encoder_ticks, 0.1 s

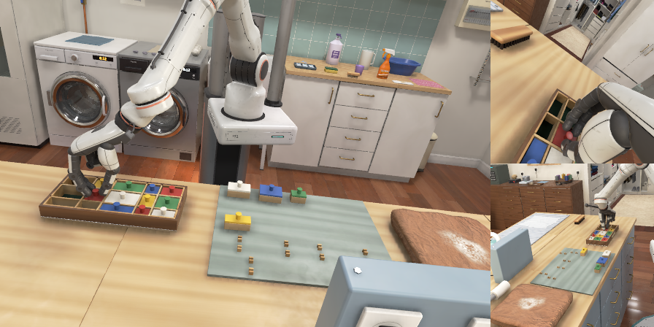R joints 39 32 102 -68 50 95, 467 -479 57, 1 -1 -100, -29 -96 1, 14, tips 21 50 175, 34 85 178, 9 85 177, -14 60 81, -32 59 73. Torso joints 590. Base. Camera 1259 -342 579, -84 26 -48, 23 96 12
2492,2416,3212,1276,2621,3134,14,21,50,175,34,85,178,9,85,177,-14,60,81,-32,59,73,590,0,0,2048

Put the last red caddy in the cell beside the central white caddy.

2491,2416,3211,1276,2622,3134,21,22,44,177,34,87,178,9,86,178,-14,58,89,-30,55,81,589,0,0,2048
